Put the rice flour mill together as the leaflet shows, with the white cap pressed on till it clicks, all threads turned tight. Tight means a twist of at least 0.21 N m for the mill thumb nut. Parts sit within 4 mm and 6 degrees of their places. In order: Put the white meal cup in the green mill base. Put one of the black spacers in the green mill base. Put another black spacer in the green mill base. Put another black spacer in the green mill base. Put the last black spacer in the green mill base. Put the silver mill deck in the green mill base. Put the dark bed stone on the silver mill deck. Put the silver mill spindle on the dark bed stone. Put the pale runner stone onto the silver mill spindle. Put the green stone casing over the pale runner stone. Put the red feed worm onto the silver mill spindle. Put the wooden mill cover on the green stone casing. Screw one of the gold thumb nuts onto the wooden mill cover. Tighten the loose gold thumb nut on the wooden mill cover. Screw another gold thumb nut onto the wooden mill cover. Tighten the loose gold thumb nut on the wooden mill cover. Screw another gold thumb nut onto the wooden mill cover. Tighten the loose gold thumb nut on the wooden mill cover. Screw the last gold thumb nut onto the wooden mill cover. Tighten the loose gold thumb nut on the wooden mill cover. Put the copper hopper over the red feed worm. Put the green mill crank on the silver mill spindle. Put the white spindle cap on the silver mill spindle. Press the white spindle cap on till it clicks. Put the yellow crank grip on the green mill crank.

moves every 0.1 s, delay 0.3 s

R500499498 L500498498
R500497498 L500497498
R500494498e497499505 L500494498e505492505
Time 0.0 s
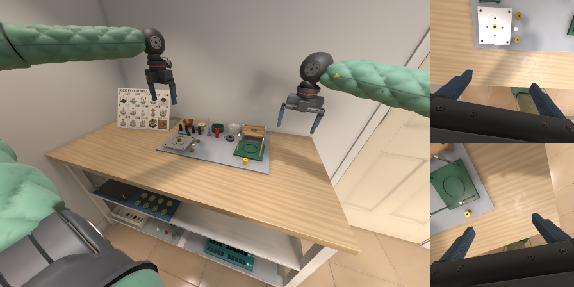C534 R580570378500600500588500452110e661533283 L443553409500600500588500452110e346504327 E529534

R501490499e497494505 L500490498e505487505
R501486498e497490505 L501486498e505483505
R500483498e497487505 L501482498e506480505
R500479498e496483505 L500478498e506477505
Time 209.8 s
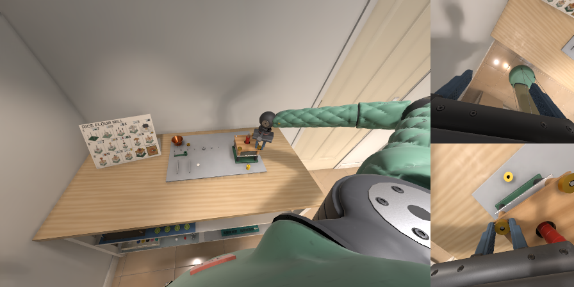C545 R570668408500600500414500551027e663560339 L318548285500600500589500545110e330500159 E474545

R500499499500556500500
R500499499500552500500
R500499499500533500500
R500499499500512500500
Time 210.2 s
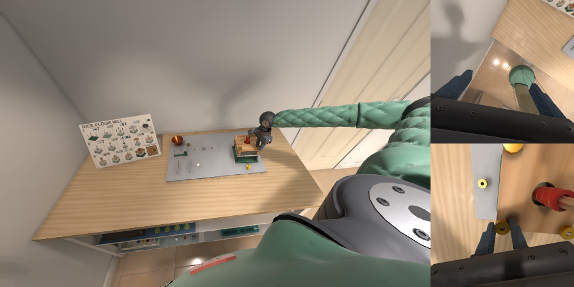C545 R570667408500600500480500598027e663560339 L318548285500600500589500545110e330500159 E474545

hold
hold
R500499499500500500510
R500499499500500500508
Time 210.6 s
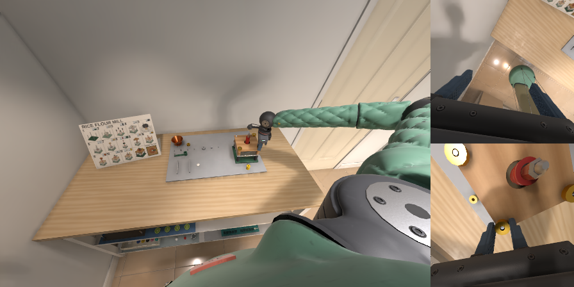C545 R570668408500600500520500598027e663561339 L318548285500600500589500545110e330500159 E474545

hold
hold
R501499499500496500500
R501499499500478500500
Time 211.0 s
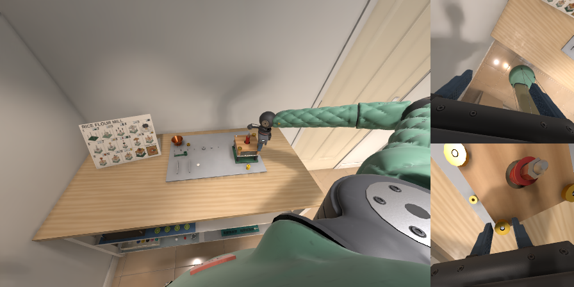C545 R570668408500600500520500598036e663561339 L318548285500600500589500545110e330500159 E474545

R500498498500459500500
R500498498500450500500e496499506
R500498499500449500500
R500498500500449500500
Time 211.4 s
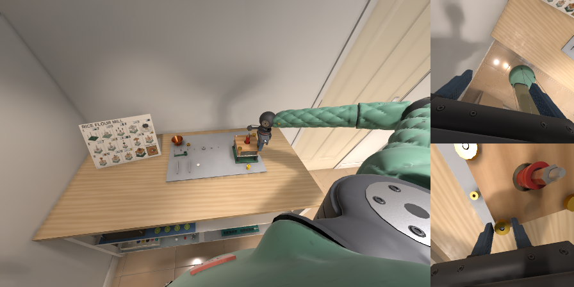C545 R570668408500600500487500599035e663561339 L318548285500600500589500545110e330500159 E474545

R501499499500449500500
R501498499501448500500
R501498498501448500500e497498505
R500499498500449500500
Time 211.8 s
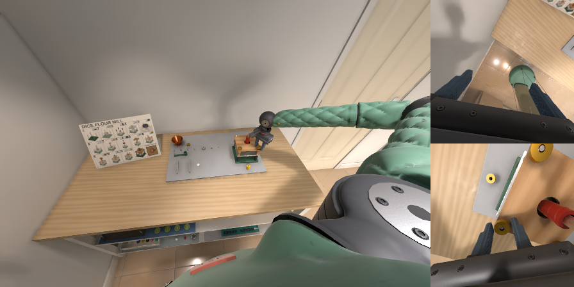C545 R570667408500600500421500562035e663560339 L318548285500600500589500545110e330500159 E474545

R500498499500448500500
R501499499500448500500
R500498499500448500500
R500498499500449500500
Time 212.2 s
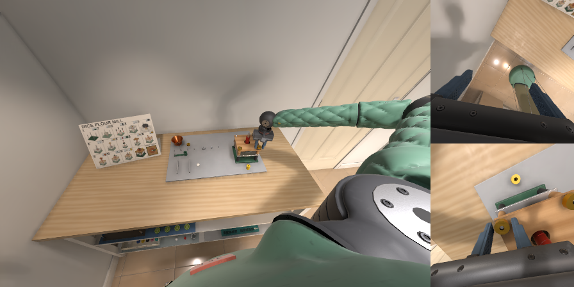C545 R570667407500600500401500488035e663560339 L318548285500600500589500545110e330500159 E474545

R500499499500448500500
R501499499500449500500e497498505
R501499499500448500500
R500498499500448500500
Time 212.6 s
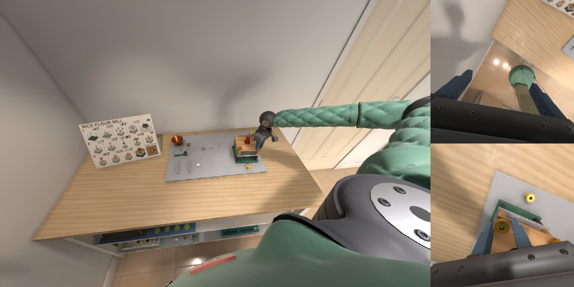C545 R570667408500600500438500421035e663560339 L318548285500600500589500545110e330500159 E474545

R500499499500449500500
R500498499500448500500
R501498499500448500500
R501499499500449500500e497499505
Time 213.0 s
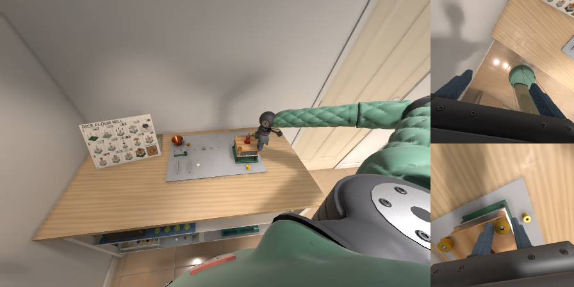C545 R570668408500600500512500401035e663560339 L318548285500600500589500545110e330500159 E474545

R500499499500448500500
R500498500500447500500
R500499499500449500500
R500499499500448500500
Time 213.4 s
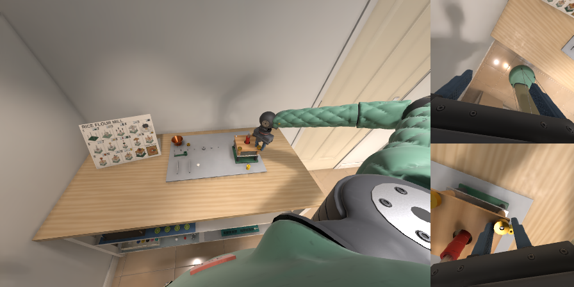C545 R570667408500600500579500439035e663560339 L318548285500600500589500545110e330500159 E474545

R500498499500449500500e496499506
R500498499500449500500
R500498499500452500500
R501499498500469500500
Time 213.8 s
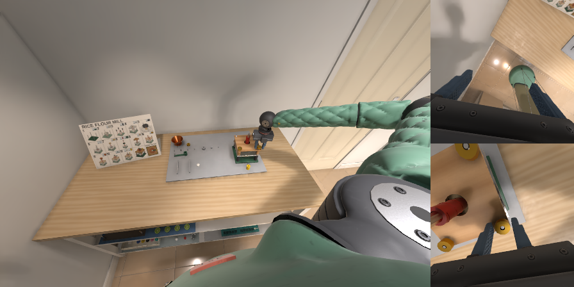C545 R570668408500600500599500512035e663560339 L318548285500600500589500545110e330500159 E474545

hold
R500499499
R500499499500500500465
hold
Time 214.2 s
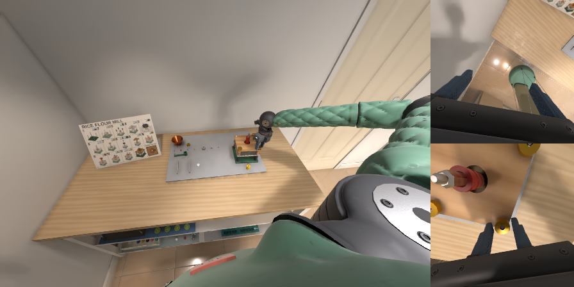C545 R570667408500600500583500556035e663559339 L318548285500600500589500545110e330500159 E474545

hold
hold
R500498499500504500500
R500498499500523500500
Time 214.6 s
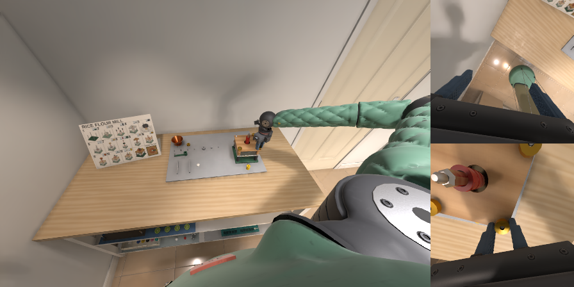C545 R570667408500600500583500556027e663559339 L318548285500600500589500545110e330500159 E474545

R500499499500544500500
R500499499500553500500e496500506
R500498499500556500500
R500498499500556500500
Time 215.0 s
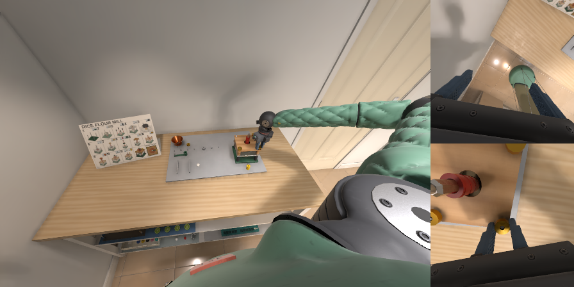C545 R570668408500600500597500525027e663560339 L318548285500600500589500545110e330500159 E474545

R500498499500555500500
R500499499500554500500
R500499499500555500500e496499506
R500499499500556500500
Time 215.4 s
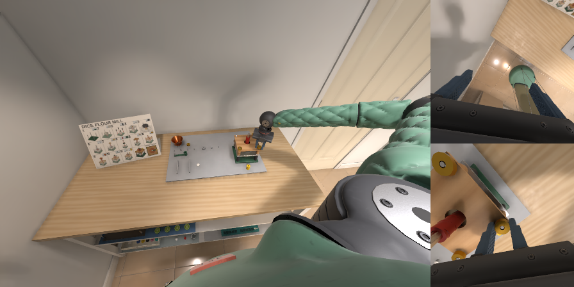C545 R570667408500600500583500445027e663560339 L318548285500600500589500545110e330500159 E474545

R500499499500554500500
R500499499500554500500
R500499498500556500500
R500499498500554500500
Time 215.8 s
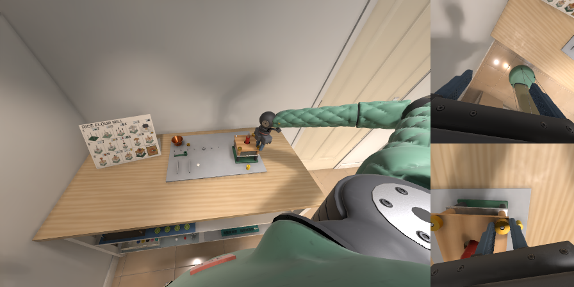C545 R570668408500600500515500401027e663560339 L318548285500600500589500545110e330500159 E474545

R500499498500556500500e496500506
R500499499500555500500
R500498499500556500500
R500498499500555500500
